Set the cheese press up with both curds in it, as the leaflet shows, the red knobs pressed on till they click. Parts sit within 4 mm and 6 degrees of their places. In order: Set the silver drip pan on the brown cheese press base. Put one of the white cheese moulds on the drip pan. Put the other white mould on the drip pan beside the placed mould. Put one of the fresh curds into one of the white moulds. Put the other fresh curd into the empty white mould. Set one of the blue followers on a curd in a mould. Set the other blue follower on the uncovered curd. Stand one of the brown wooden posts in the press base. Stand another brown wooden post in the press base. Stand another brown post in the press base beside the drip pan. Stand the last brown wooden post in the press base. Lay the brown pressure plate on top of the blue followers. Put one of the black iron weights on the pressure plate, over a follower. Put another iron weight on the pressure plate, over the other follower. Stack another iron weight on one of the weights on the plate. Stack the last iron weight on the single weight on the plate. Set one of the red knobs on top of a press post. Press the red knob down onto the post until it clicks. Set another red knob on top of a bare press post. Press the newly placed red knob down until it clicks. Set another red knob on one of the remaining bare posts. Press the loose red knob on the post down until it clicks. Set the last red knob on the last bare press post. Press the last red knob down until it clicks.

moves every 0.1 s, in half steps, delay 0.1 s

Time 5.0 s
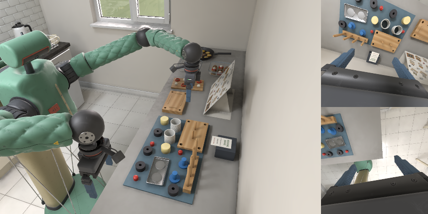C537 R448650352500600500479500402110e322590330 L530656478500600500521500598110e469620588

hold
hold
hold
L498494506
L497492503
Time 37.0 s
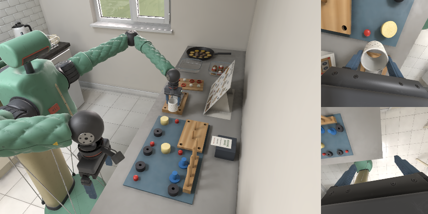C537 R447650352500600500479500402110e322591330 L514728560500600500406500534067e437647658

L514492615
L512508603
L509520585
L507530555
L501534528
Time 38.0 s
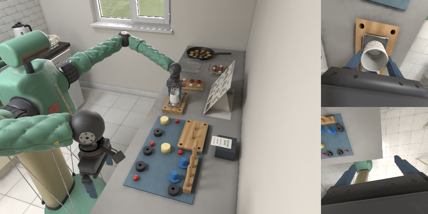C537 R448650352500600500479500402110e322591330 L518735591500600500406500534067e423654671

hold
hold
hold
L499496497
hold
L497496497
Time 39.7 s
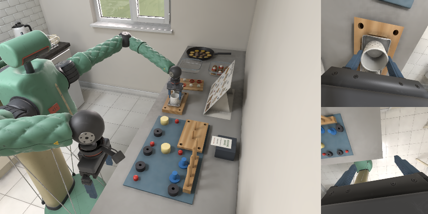C537 R448650352500600500479500402110e322591330 L519741591500600500406500534067e424654670

hold
hold
L498498499500500500513
hold
hold
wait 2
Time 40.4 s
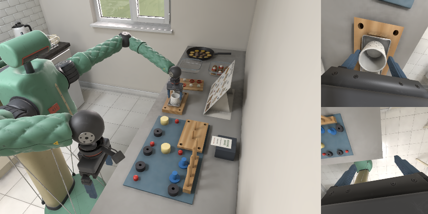C537 R448650352500600500479500402110e322591330 L519741591500600500406500534080e424654670

hold
hold
L497498501
hold
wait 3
L498494499
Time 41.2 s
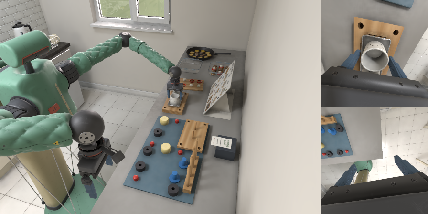C537 R448650352500600500479500402110e322591330 L519741591500600500406500534080e424654670

L498488499
L498476499
L496464499
L494456494
L491454482
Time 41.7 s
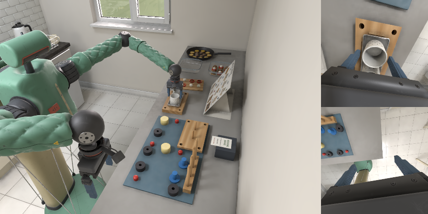C537 R448650352500600500479500402110e322591330 L519736591500600500406500534080e424654671

L482466460
L471484435500500500497e532482473
L463502416
L461508404
L456516399
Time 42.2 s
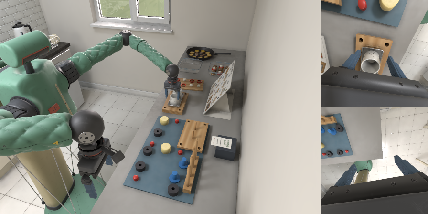C537 R447650352500600500479500402110e322591330 L513731576500600500406500534077e427650668

L454516398499500502497
L454516398e558494448
L457518401e560492442
L462524411e554494446
L467530428
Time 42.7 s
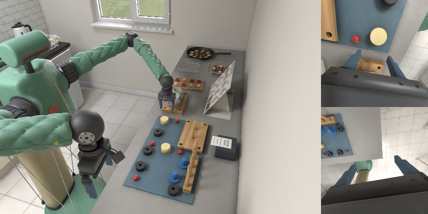C537 R448650352500600500479500402110e322591330 L502737550500600500406500534074e439649657

L477534454
L488532479
L495522496
L497510501
L499502504
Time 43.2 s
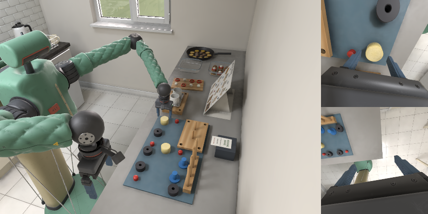C537 R448650352500600500479500402110e322591330 L498744542499600500406499534074e445651650

hold
hold
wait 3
L499498504
L498498506
hold
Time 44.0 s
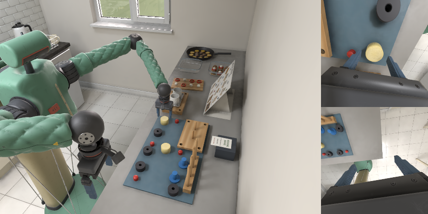C537 R447650352500600500479500402110e322591330 L498745542500600500406500534074e445651651

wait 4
L497498501
hold
hold
L497502501501500498497
L498508499501500498496
L498520499
L499528502500500500497
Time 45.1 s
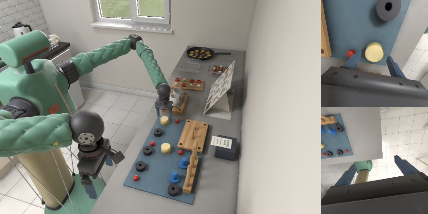C537 R447650352500600500479500402110e322591330 L498746542500600500406500534070e445652651

L499524502
L499514502
L497504501
hold
hold
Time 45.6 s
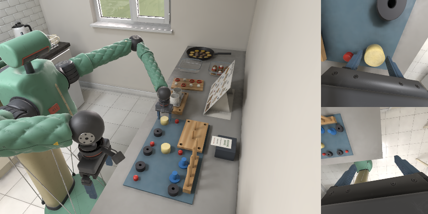C537 R448650352500600500479500402110e322591330 L498751542500600500406500534067e446654650

L499498502500500500497
L499498502500500500496
hold
L497498501498500499497
hold
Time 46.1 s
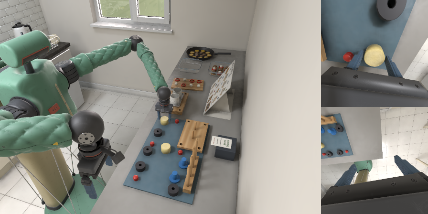C537 R447650352500600500479500402110e322591330 L498751542500600500406500534063e446654650

L497498501500500500497
hold
L499496502500500500497
hold
hold
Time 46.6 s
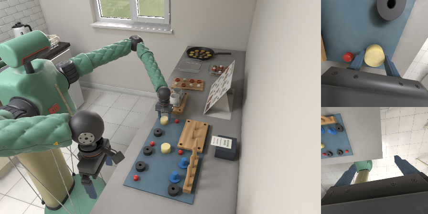C537 R447650352500600500479500402110e322591330 L498751542500600500406500534055e446654650

hold
L497498501500500500497
L497498501500500500496
hold
hold
hold
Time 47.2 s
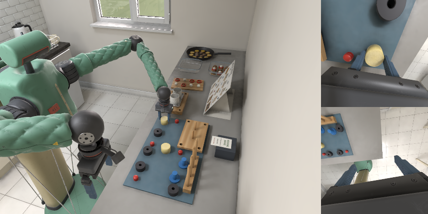C537 R447650352500600500479500402110e322591330 L498751542500600500406500534051e446654650

hold
L497498501500500500497
L497498501500500500496
L497498501500500500509
L499498502500500500497
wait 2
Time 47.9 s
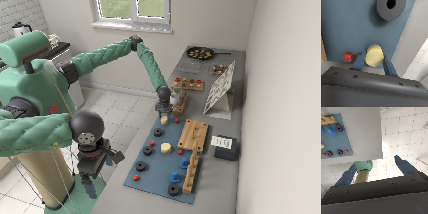C537 R447650352500600500479500402110e322591330 L498751542500600500406500534049e446654650

hold
hold
hold
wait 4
L497494501e507494492
L497488501
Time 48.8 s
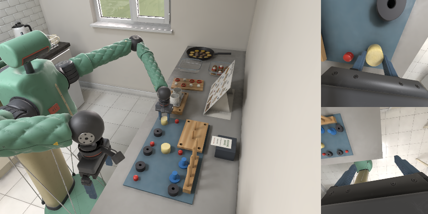C537 R447650352500600500479500402110e322591330 L498751542500600500406500534046e446654650

L499472504
L501454509
L507432528
L515422549
L524422572e463480536
